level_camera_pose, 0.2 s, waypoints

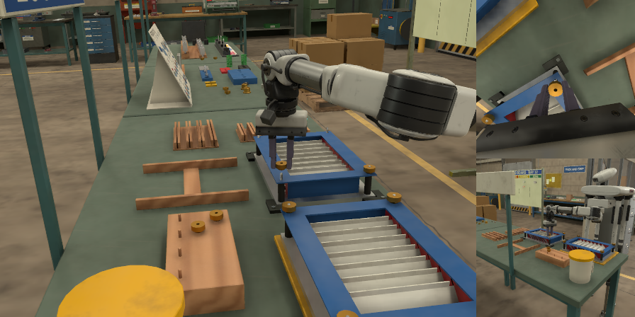R 87 379 955, 0 100 1, -98 0 19, 25. Base. Camera 488, -1 36 93, 100 3 0
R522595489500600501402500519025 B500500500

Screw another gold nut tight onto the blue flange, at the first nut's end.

R522598489500600500402500519000
